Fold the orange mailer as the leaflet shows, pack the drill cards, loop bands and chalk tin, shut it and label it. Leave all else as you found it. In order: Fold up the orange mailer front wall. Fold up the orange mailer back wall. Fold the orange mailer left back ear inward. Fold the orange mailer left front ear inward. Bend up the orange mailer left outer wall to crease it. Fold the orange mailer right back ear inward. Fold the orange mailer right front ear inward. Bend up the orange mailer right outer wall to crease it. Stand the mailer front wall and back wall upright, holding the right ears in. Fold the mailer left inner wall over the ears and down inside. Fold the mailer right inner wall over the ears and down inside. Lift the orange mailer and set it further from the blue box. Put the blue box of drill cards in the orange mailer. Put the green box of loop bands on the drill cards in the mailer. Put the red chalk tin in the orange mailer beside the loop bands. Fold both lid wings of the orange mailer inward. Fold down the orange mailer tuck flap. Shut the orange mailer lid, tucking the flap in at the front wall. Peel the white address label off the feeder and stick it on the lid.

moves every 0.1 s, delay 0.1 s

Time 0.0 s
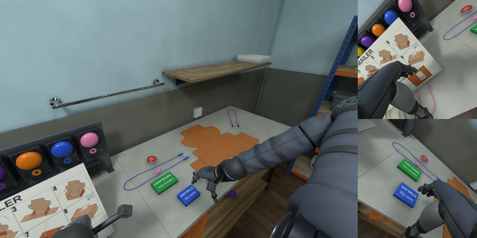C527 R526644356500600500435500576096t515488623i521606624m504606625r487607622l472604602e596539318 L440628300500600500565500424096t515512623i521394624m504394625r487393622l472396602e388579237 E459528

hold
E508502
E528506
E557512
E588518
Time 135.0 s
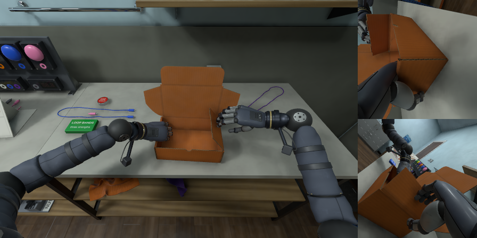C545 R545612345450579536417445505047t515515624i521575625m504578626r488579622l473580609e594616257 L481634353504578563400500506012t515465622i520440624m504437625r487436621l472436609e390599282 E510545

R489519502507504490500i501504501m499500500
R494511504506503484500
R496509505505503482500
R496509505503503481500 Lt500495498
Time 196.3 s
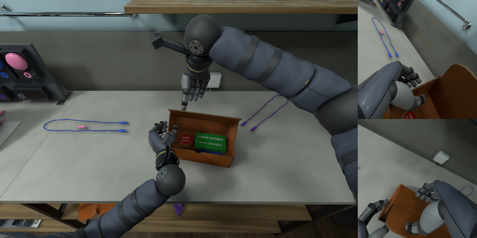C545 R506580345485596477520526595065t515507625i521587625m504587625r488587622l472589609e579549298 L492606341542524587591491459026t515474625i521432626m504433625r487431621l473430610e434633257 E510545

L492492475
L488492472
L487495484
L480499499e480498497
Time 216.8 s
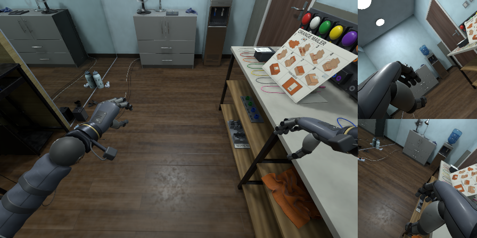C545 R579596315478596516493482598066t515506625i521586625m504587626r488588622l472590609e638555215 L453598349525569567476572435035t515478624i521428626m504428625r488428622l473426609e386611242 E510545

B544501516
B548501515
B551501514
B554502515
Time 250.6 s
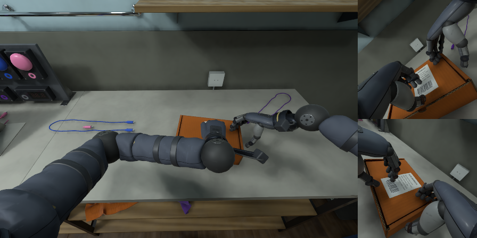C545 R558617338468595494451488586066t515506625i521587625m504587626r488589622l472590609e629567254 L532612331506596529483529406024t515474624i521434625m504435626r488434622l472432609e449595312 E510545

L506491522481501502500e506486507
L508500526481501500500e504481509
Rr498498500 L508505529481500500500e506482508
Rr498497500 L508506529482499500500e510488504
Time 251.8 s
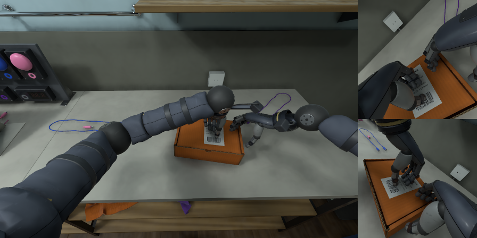C545 R558617338468595494451488586066t515506625i521587625m504587626r487589621l472590609e629567254 L536616341503598483482483403022t515472625i521435625m504435625r488434622l472432609e454588314 E510545

L494504468m500499500e489490505
Rr499495501 L494503470e492493503
L496503481e495496502
L498503493
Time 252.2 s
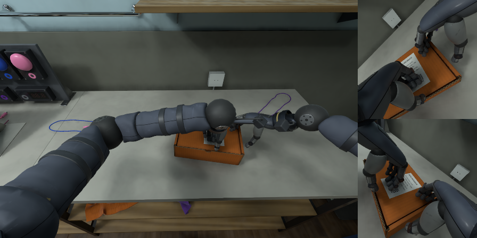C545 R558617338468595494451488586066t515506625i521587625m504587626r487589621l472590609e629567254 L534617329503598483482484403023t515472625i521435625m504434625r488434622l472432609e450585316 E510545

hold
Rr499495500 Lm500499501
R502501499t500496500i500505501m500504500r499500500l500504499 L499501500t500504500i500495500m500495501r500496500l500496500
R503490498498502500500t500487500i500514501m500513500r499507500l500510496 L496490501500500500500t500512500i499485500m499486501r500489500l500488500e494485506
R506479498499504500500t500482499i500518499m500518500r499519500l500512495 L490478504501500498500t500520500i499474499m499480500r500482500l499480500e486477509
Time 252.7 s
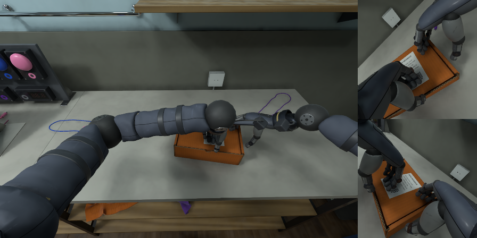C545 R558616338468594494451489586072t515504625i521591626m504590626r487589622l472592608e629567254 L534616328502598482482483403028t515475625i521432625m504432625r488431622l472429609e449584317 E510545

R510477498500509502500r500517500l500510495 L475477511503500494500t500525499i500475499m500475499r500477500l499477497e466486504
R513483497500515503500r501509499 L460484517505500490500t500526499i500481500m501475499r500477501l500479493e446499496
R515487497500517503500 L452488520505500489500t500525495i501479496m501476497r500478498l501485493e437502490
R516489497500517503500 L452489520505500488500t500521492i500477490m500478492r500474491l500481487e438509482
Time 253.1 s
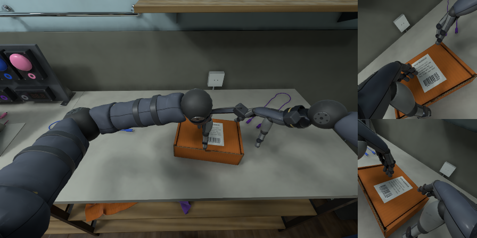C545 R563608337464593499466488593096t515488623i521604625m504606626r487606622l472604602e632563249 L521608334513598488481490402091t515506624i521400625m504400625r487403623l472401605e435578318 E510545

R517489497500517504500 L454489520506499488500t500522488i500479488m500476486r500472484l498477480
R517489496500517504500 L454490520506499489500t499520487i500483487m500484489r500481487
R516489496501518504500 L453489521506500489500t500512491i500489491m500488491
R516489497501518504500 L453490521506500489500t501505495r500495496l498495494
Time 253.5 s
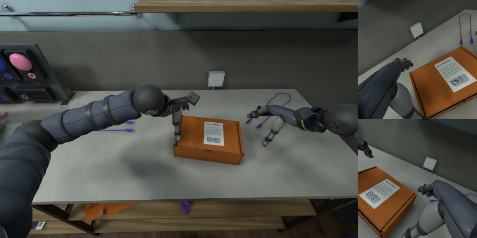C545 R569604336461592508489487598096t515488623i521604625m504606626r487607621l472604602e635560241 L504604342528596495481501402096t515531612i521377612m504375613r487374609l471381590e408581309 E510545

R516489497500517504500 L453490520506500489500t501502497i500497498
R515489497500516503500 L457490519505500489500l499497496
R509494498500510502500 L474494512504499493500r500499499l499497496
R503498500 L491498504
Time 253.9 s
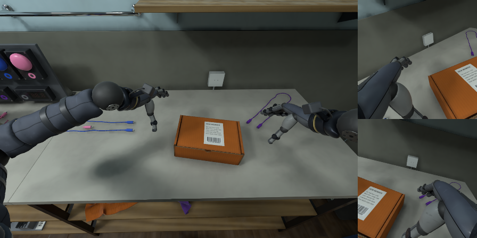C545 R577598335459589520517486597096t515488623i521605625m504606626r487607621l472604602e637559234 L483598352545589504482513403096t515536606i521370607m504369608r487369605l470378587e387578294 E510545

hold
hold
hold
hold
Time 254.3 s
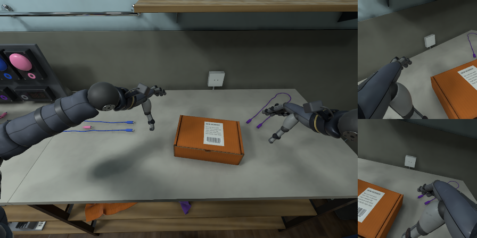C545 R577598335459589520518486597096t515488623i521605625m504606626r487607621l472604602e636559234 L483598352545589505482514403096t516536606i521370607m504369608r487369604l470377586e385577291 E510545

L500500500
hold
R500501500
R500501500
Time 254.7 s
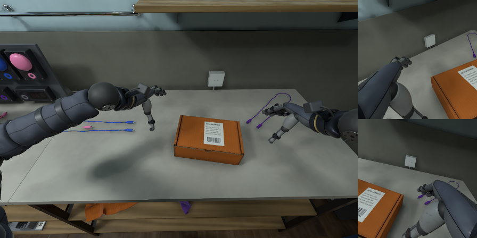C545 R577598335459589520518486597096t515488623i521605625m504606626r487607621l472604602e636559234 L483598353545589505483514403096t516536606i521370607m504369608r487369604l470377586e385577292 E510545

hold
hold
hold
hold
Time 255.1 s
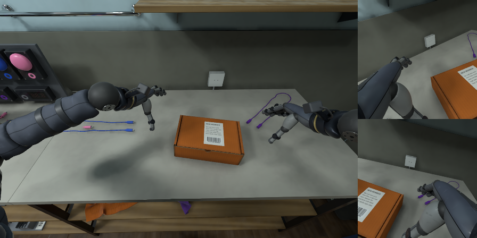C545 R577599336459589520518486597096t515488623i521605625m504606626r487607621l472604602e637559234 L483598353545589505483514403096t516536606i521370607m504369608r487369604l470377586e385577292 E510545

hold
hold
hold
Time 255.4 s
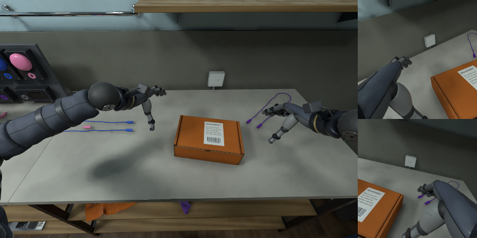C545 R577599336459589520518486597096t515488623i521605625m504606626r487607621l472604602e637559234 L483598353545589505483514403096t516536606i521370607m504369608r487369604l470377586e385577292 E510545

hold
hold
hold
hold
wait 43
done
